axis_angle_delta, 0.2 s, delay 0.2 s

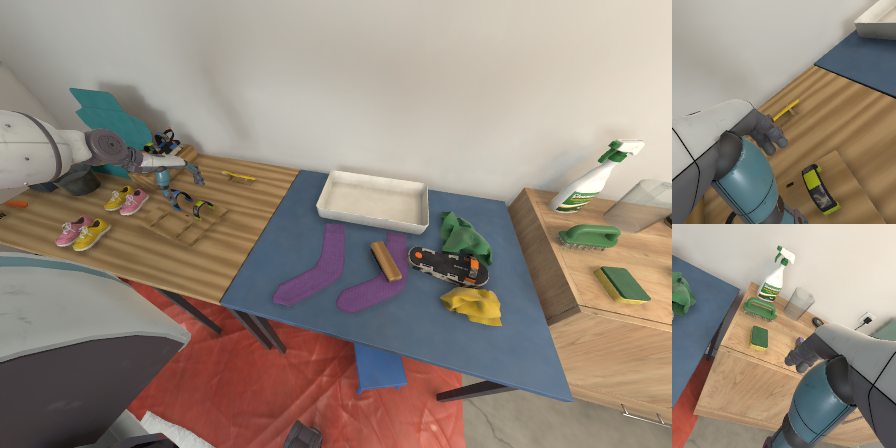R 491 -591 330, 0 0 -100, 100 0 0, 119, tips 21 -14 152, 30 130 154, 6 130 155. L 475 808 136, 0 0 -100, -100 -8 0, 92, tips 22 -2 153, 34 -114 155, 9 -114 154. Base. Head 29 49. Camera 185 37 659, 58 32 -75, 48 -88 0

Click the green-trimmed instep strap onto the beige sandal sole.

right position: 0.0 0.0 0.0; thumb: 0.0 0.0 0.0
left position: 0.6 -1.7 -6.3; rotation: -0.01 -0.16 -0.99 0.5; gripper: 8.5; thumb: 0.0 -0.3 0.0; index: 0.0 0.2 0.0; middle: 0.0 0.2 0.0
base: 0.0 0.0 0.0
head: 0.1 0.0
